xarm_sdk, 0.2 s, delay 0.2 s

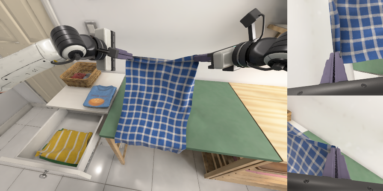R 583 -234 1135, 85 23 -47, 33 -93 14, 2. L 624 68 1125, 76 -45 -47, -50 7 -87, 2. Base. Head 0 45. Camera 151 0 1340, 71 0 -71, 0 -100 0
right.set_servo_cartesian([582.7, -233.7, 1135.3, 163.6, -60.8, 33.9])
right.set_gripper_position(16)
left.set_servo_cartesian([624.1, 68.5, 1124.6, -118.5, -10.0, -115.2])
left.set_gripper_position(10)
base.move(0.0, 0.0, 0.0)
head.move(0.1, 45.1)

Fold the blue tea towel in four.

right.set_servo_cartesian([621.8, -239.2, 1101.5, 163.6, -60.8, 33.4])
right.set_gripper_position(3)
left.set_servo_cartesian([663.2, 63.5, 1089.2, -118.3, -9.9, -115.2])
left.set_gripper_position(1)
base.move(-0.3, 0.0, 0.0)
head.move(0.1, 45.0)
